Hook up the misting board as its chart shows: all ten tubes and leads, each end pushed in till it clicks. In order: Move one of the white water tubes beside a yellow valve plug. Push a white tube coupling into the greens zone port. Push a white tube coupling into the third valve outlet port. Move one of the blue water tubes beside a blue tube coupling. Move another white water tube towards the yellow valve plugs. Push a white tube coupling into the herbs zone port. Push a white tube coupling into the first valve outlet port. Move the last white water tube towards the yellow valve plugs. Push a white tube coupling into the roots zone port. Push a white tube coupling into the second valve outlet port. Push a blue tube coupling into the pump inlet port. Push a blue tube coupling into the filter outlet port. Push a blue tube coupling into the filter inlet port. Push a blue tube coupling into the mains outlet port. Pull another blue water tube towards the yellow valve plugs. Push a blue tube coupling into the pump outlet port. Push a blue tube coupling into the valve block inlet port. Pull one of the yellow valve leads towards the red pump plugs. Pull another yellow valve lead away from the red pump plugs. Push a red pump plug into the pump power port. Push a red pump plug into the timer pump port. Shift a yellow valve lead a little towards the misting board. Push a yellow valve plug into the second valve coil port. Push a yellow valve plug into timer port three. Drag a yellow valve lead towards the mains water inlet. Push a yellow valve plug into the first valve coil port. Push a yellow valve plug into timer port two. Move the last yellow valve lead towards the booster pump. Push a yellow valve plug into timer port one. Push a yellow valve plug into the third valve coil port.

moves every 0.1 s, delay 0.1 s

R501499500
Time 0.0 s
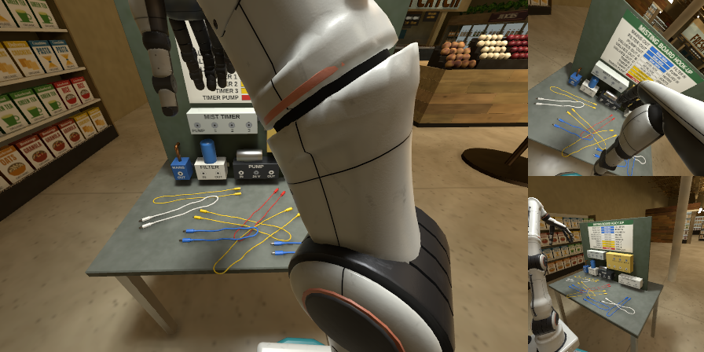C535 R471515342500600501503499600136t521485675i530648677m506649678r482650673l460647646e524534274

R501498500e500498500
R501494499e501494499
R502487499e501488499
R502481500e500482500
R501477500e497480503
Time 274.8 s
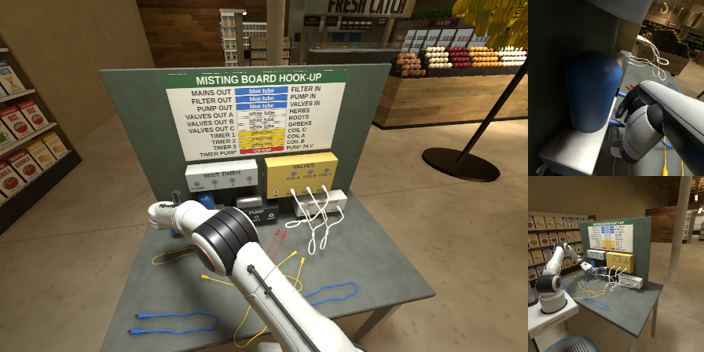C535 R448677400502593537599492514010t524544654i525590657m509561604r486557593l470556583e485574308

hold
R501499498
R502498494
R502496487
R503493480
R504491473
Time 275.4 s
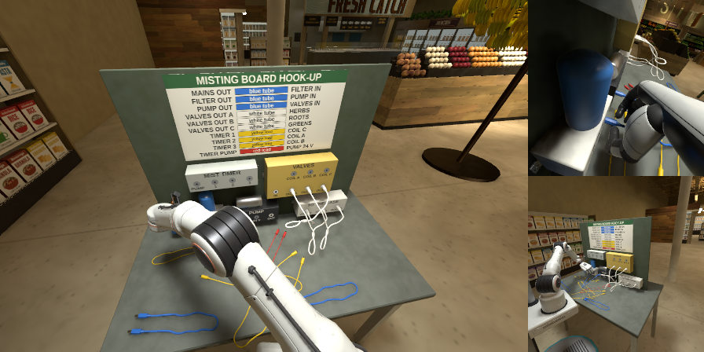C535 R449675395502593537599492514010t524544654i525590657m509561605r486557594l470556584e486571305

R499491461500496500500
R492491450500492501500
R485494445500487502500
R481497446500484502500
R478500449500482502500
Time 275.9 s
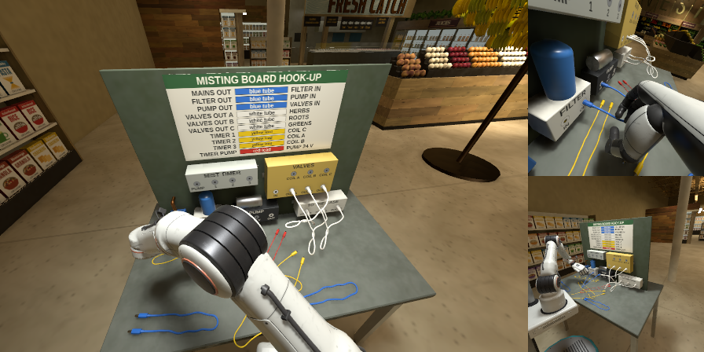C535 R443673370493592538595494532010t524544654i525590657m509561605r486557594l470556584e490556290

R475502450500481502500
R474504451500480502500
R473505452500480502500
R473506453499480503500
R471507454499479503500
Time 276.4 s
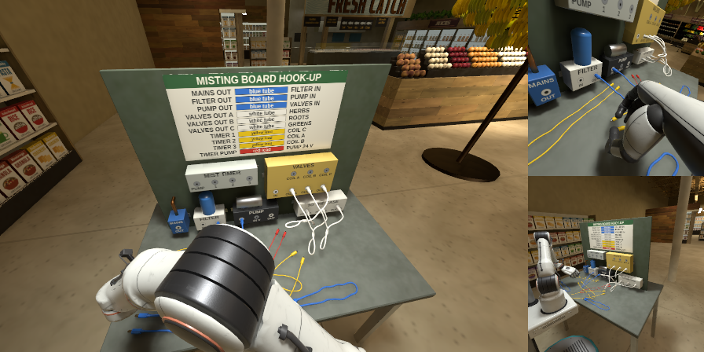C535 R428675343476591533577497564010t524544654i525590657m509561605r486557594l470556584e492549275

R470508455500478503500
R469509457500478503500
R469511458499478504500
R469513461499478504500
R472514466500480503500
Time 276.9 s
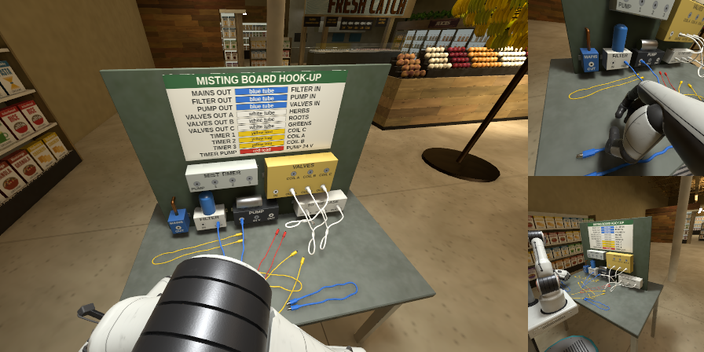C535 R410681319460589521545499590010t524544654i525590657m509561605r486557594l470556584e491549266

R475514474500482503500
R482514484499488502500
R489512493499493501500
R493506498
hold
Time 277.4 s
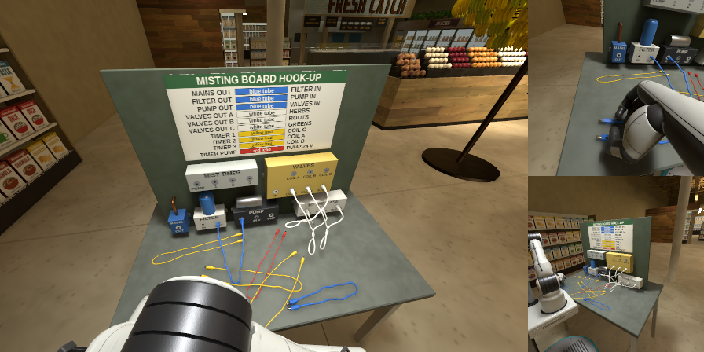C535 R400688309455588513526500597010t524544654i525590657m509561605r486557594l470556584e487552264

hold
hold
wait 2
R501500501
hold
hold
